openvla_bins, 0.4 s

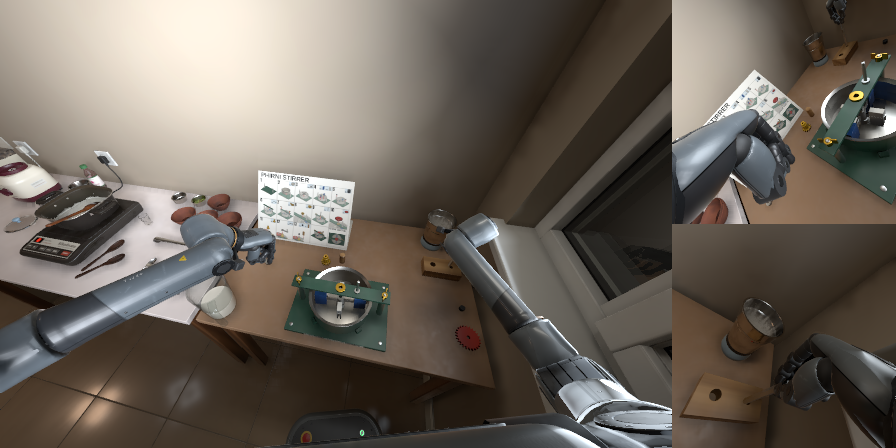R 441 78 790, 14 70 70, 52 -66 55, 0, tips 18 39 123, 24 52 124, 6 57 125, -13 42 57. L -203 104 665, 1 70 72, -59 58 -56, 0, tips 24 -44 81, 23 -47 123, 6 -43 75, -13 -40 67. Base. Head -4 46. Camera 799, 0 -69 -72

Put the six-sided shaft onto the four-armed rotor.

63 117 94 128 127 127 0 128 130 127 128 126 127 128 126 126 128 128 128 128 128 128 128 128 128 0 128 128 128 128 128 128 128 128 128 128 128 128 128 128 128 128 128
